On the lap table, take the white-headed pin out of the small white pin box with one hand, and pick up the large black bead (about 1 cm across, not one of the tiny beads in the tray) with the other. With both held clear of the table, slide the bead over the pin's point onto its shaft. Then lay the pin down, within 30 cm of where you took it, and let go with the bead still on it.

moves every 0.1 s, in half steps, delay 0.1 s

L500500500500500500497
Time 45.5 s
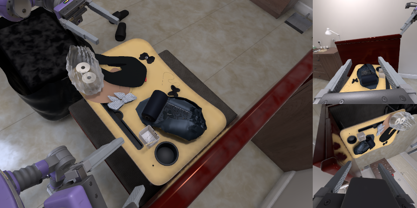C561 R498586265534573559457456579080e374548218 L478596356585507448448505415080e383542308

R499502502498498499500 L505506494502502501500
R499508502496492495495 L512516486504502505490
R500516504490486493500 L525534470506506510500
R500524509485480490497 L536554453510508514491
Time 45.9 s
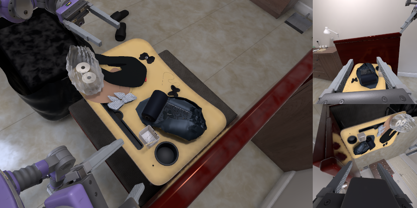C561 R497588265533574558452460578075e374547217 L480599353584511446445506416070e384542308

R499528511482474486500 L546566443513510518500
R497530510481472485496 L549570440514512521492
R497528510481474485500 L549572440514512521500
R499528511481474485496 L549572440514512521492
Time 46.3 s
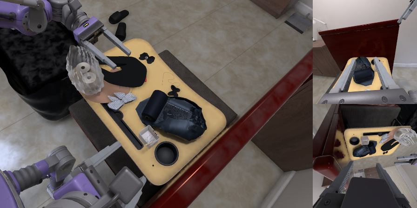C561 R497594268530579554434477572068e377546212 L490614340576528441438506422053e388544309

R499530511481472485500 L548570439514512521500
R499530511481472488497 L548570439514512521492
R497530510481474488500 L548572439517512520500
R500528509481474485496 L549572440517512520492
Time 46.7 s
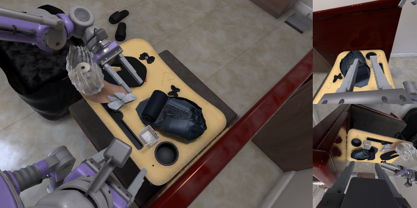C561 R497601270528584547418496557057e381544207 L502631325564547439429504429031e394546309

R500528509481474485500 L548568442514512521500
R499530511482472486496 L545566444512510520497
R499530511482472486500 L536554453512508515500
R500528509481474485497 L526538468508506511500
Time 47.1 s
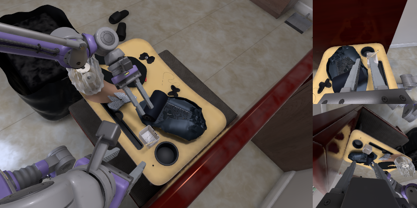C561 R497607272528586542409510541053e385542203 L510643315553559439425501434026e403551309

R498528508481474485500 L513520484503504506500
R499528511481474485496 L505508496
R499528511480472487500
R499528511481472488497
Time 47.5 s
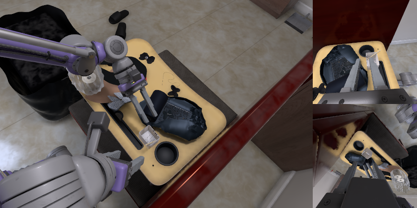C561 R497613274530589535405524520046e390541199 L512646313551561439423500436026e405552309

R500528509482474486500
R500528509481474485496
R500528509481474485500
R501528512481472485496
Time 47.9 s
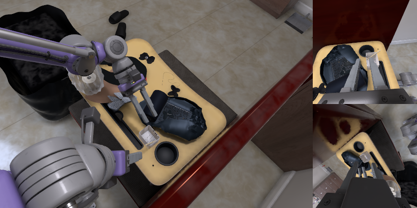C561 R497619276533590528406535497039e396540197 L512646313551561439423500436026e405552309

R500528509482472486500
R500528509482474486500
R500522509483478489500
R501516507489484492500
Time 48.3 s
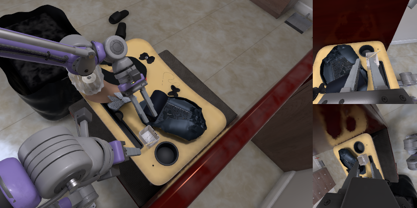C561 R497624278537590523413542474035e401539196 L512646313551561439423500436026e405552309

R501510503493492496500
hold
R500500500500500500500
hold
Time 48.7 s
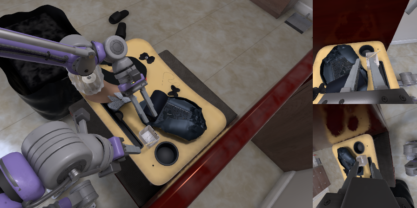C561 R497626279538590522415543470035e402538196 L512646313551561439423500436026e405552309

hold
R500502500498496499500 L502502496504500502500
R504508500496490498497 L505504494506500505500
R509516500490482497500 L512510486511500510500
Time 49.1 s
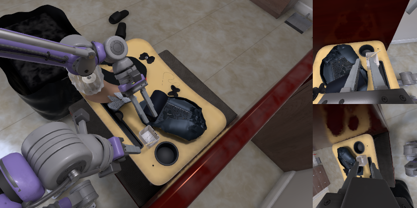C561 R497626279538590522416543466035e402538197 L512646312550563441423500436026e405552309

R513526500487474495500 L517518480518500514500
R515530501485470494500 L520522474522500518500
R518532500483468493500 L523522474525500522500
R517530502483468493500 L522522475526500520500
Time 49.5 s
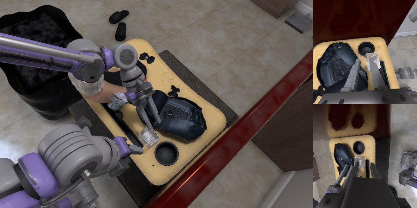C561 R500632279537591520427541445032e407536202 L516651307540577451423500436026e408552305

R517530502483466493496 L522520475524500519500
R515532501483466493500 L517516480519500515500
R516532499483468493500 L512512486512500511500
R518530500483468493500 L505506494508500506500
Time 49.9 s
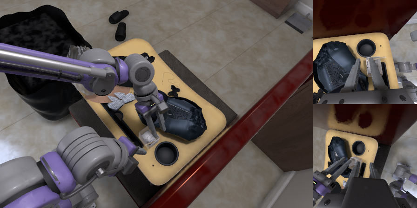C561 R504639279537591517445536425028e412535208 L520654303531587463423500436026e411554302

R517530502483468493500 L502502496
R515532501483466493500
R516532499483466493496
R518530500483468493500
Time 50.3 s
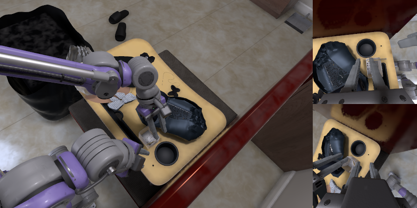C561 R508646279537591515468528409027e418535214 L520654303530588464423500436026e412554302

R517530502485468494496
R517530502485468494500
R517530502483468493500
R517530502483466493500
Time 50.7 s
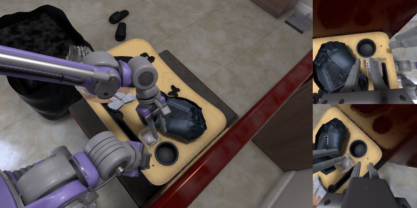C561 R512653280538591513495516401023e425535219 L520654303530588464423500436026e412554302

R517532502483466493497
R516530499484468492500
R516530499484468492500
R513526500487474495500
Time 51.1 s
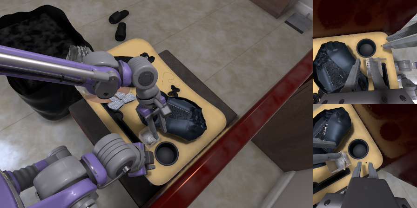C561 R515659280540591512517505402020e432536225 L520654303530588464423500436026e412554302

R511518501490480497500
R506510501495488497500
hold
hold
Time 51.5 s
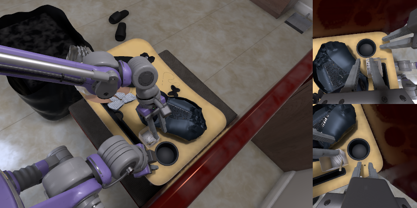C561 R516662280541591512527500404020e435537227 L520654303530588464423500436026e412554302

R500500500499500502497
R500508500 L500502500
R503516499500502500496 L502504501
R503522499 L502508501
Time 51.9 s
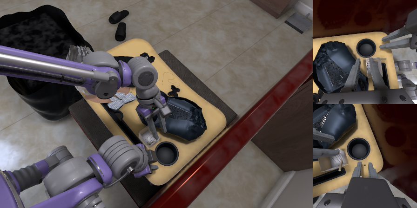C561 R517663280540591511527500404016e436538228 L520655303530588464423500436026e412554302

R503524499500500500500 L502508501
R503522499 L502508501
R500518500 L504508502
R500514500 L504508502
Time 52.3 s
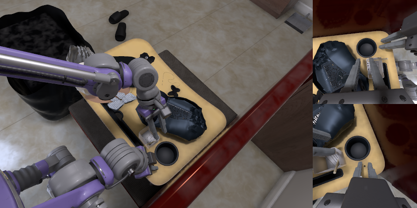C561 R517668280540591511527500404016e440539231 L521657303530588464423500436026e413555302

R500510500 L502506501
hold
R500502500
hold
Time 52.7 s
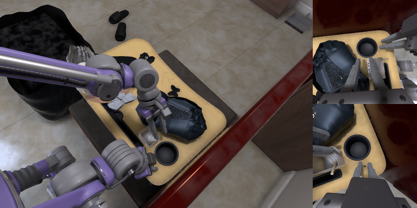C561 R517669280540591511527500404016e441540232 L521657303530588464423500436026e414556302

hold
R500500500500500500497 L502500501
R500500500500500500496
L502500501
R500500500500500500497 L503500504
hold
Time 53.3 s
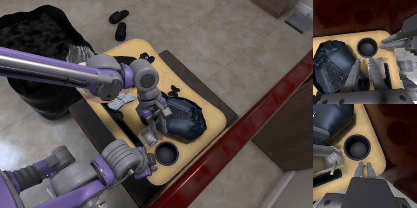C561 R517669280540591511527500404009e441540232 L522657303530588464423500436026e414556302

R500500500500500500497 L502498501
L502498501
L502498501
L503498504
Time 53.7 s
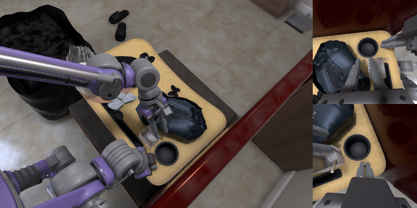C561 R517669280540591511526500404005e441540232 L522657304530588464423500436026e414556302

L504496502
R500500500500500500496
R500500500500500500497 L502498501
hold
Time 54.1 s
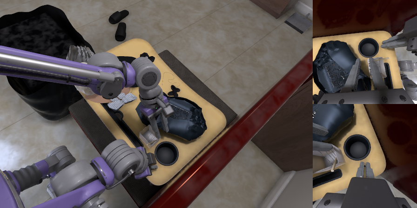C561 R517669280540591511527500404005e441540232 L522656304530588464423500436026e414556303

R500500500500500500509
hold
hold
hold
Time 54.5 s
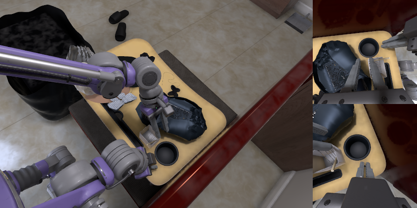C561 R517669280540591511527500404005e441540232 L523656304530588464423500436026e414556303

hold
hold
hold
hold
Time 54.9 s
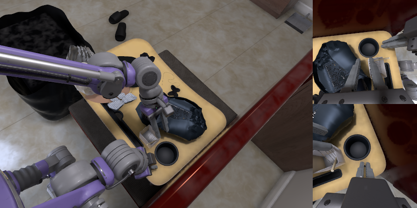C561 R517669280540591511526500404005e441540232 L523656304530588464423500436026e414556303

hold
hold
hold
hold
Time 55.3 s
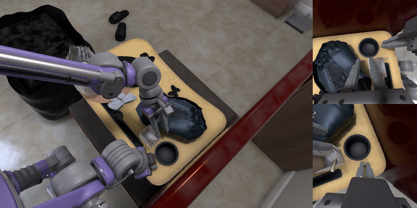C561 R517669280540591511526500404005e441540232 L523656304530588464423500436026e414556303

hold
hold
hold
hold
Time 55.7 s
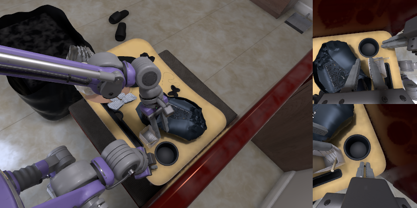C561 R517669280540591511526500404005e441540232 L523656304530588464423500436026e414556303

hold
hold
hold
hold
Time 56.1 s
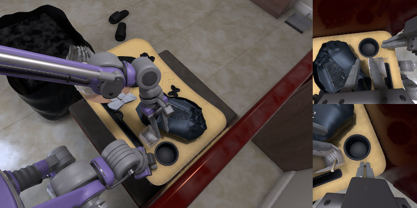C561 R517669280540591511527500404005e441540232 L523656304530588464423500436026e414556303

hold
hold
hold
hold
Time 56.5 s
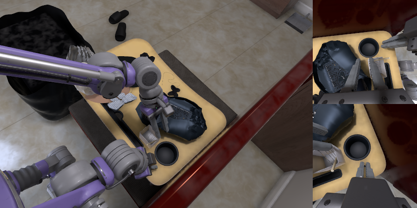C561 R517669280540591511527500404005e441540232 L523656304530588464423500436026e414556303

hold
hold
hold
hold
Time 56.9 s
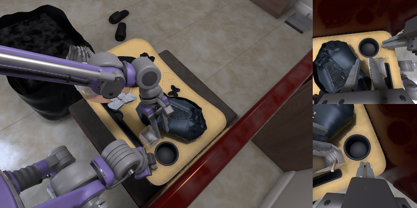C561 R517669280540591511526500404005e441540232 L523656304530588464423500436026e414556303

hold
hold
hold
hold
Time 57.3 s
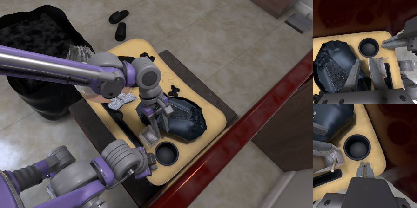C561 R517669280540591511527500404005e441540232 L523656304530588464423500436026e414556303

hold
hold
hold
hold
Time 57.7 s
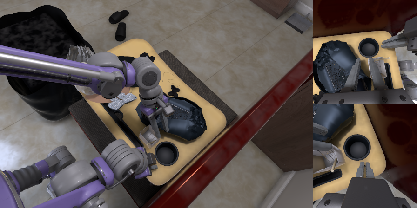C561 R517669280540591511527500404005e441540232 L523656304530588464423500436026e414556303

hold
hold
hold
hold
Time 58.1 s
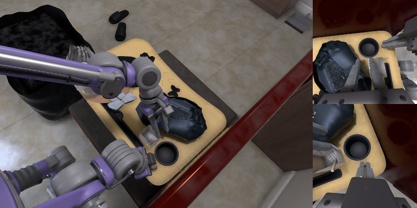C561 R517669280540591511526500404005e441540232 L523656304530588464423500436026e414556303

hold
hold
hold
hold
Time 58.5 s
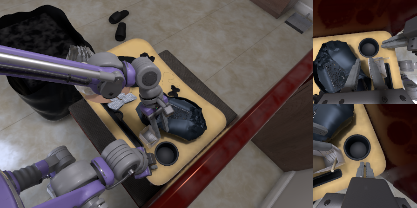C561 R517669280540591511527500404005e441540232 L523656304530588464423500436026e414556303

hold
hold
hold
hold
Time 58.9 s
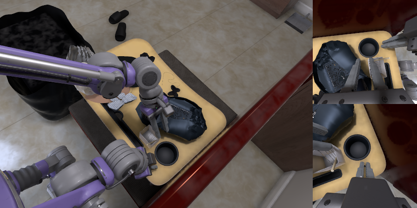C561 R517669280540591511527500404005e441540232 L523656304530588464423500436026e414556303

hold
hold
hold
hold
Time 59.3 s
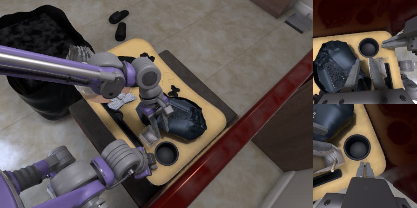C561 R517669280540591511526500404005e441540232 L523656304530588464423500436026e414556303

hold
hold
hold
hold
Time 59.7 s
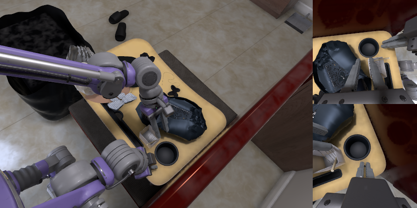C561 R517669280540591511526500404005e441540232 L523656304530588464423500436026e414556303

hold
hold
hold
hold
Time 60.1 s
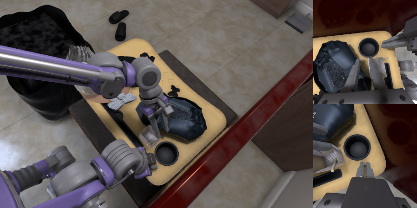C561 R517669280540591511527500404005e441540232 L523656304530588464423500436026e414556303

hold
hold
hold
hold
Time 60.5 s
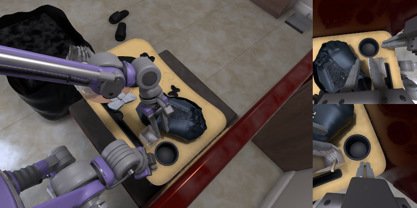C561 R517669280540591511527500404005e441540232 L523656304530588464423500436026e414556303

hold
hold
hold
hold
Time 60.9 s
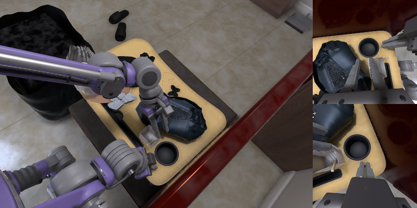C561 R517669280540591511527500404005e441540232 L523656304530588464423500436026e414556303

hold
hold
hold
hold
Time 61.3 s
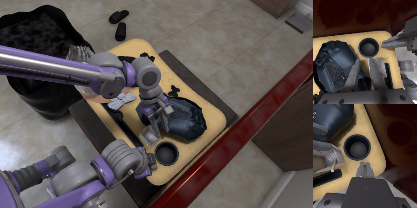C561 R517669280540591511526500404005e441540232 L523656304530588464423500436026e414556303

hold
hold
hold
hold
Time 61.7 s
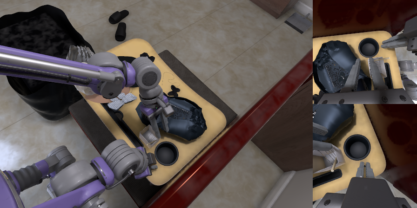C561 R517669280540591511527500404005e441540232 L523656304530588464423500436026e414556303

hold
hold
hold
hold
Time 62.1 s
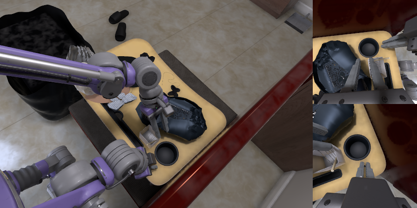C561 R517669280540591511527500404005e441540232 L523656304530588464423500436026e414556303

hold
hold
hold
hold
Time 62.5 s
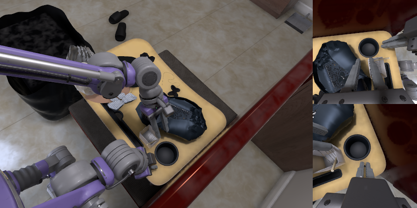C561 R517669280540591511526500404005e441540232 L523656304530588464423500436026e414556303

hold
hold
hold
hold
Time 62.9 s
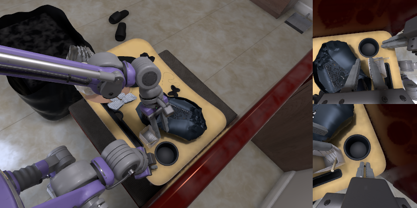C561 R517669280540591511527500404005e441540232 L523656304530588464423500436026e414556303

hold
hold
hold
hold
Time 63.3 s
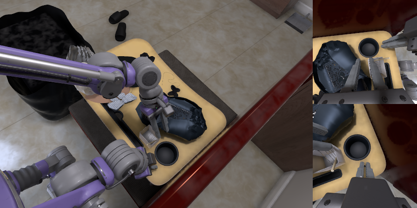C561 R517669280540591511527500404005e441540232 L523656304530588464423500436026e414556303

hold
hold
hold
hold
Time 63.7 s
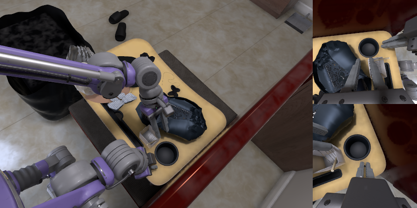C561 R517669280540591511526500404005e441540232 L523656304530588464423500436026e414556303

hold
hold
hold
hold
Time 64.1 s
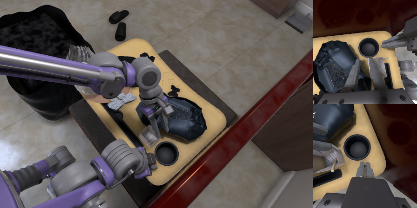C561 R517669280540591511527500404005e441540232 L523656304530588464423500436026e414556303

hold
hold
hold
hold
